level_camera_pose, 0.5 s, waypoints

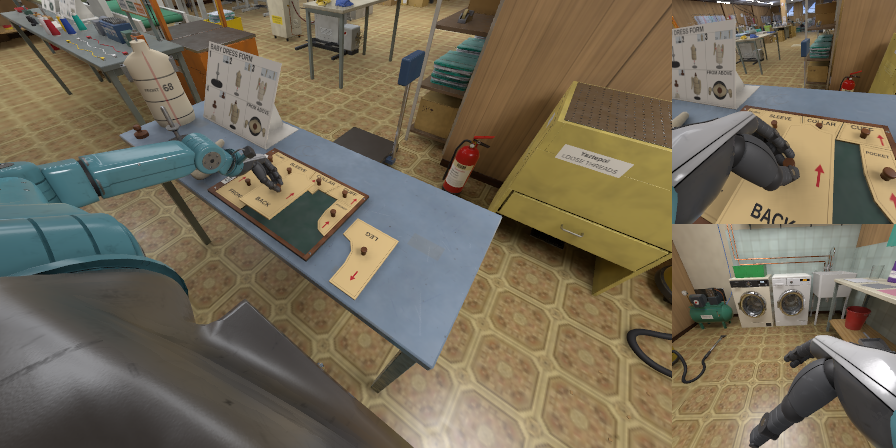R 386 477 -86, 53 75 40, 54 6 -84, 96, tips 15 -12 123, 21 106 124, 4 106 125. L -170 476 540, 53 84 -7, 3 -11 -99, 10, tips 15 -32 124, 21 -58 125, 4 -57 125. Base. Head 38 50. Camera 565, 0 77 64, 100 0 0
R596619228553575540554506416096t500500500i500500500m500500500 L457619385553584493503489401010t500500500i500500500m500500500 B500500500 E500500

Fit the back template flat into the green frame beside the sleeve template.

R597619229 L454628388553585493504489401000t501495499i500504499m500501500
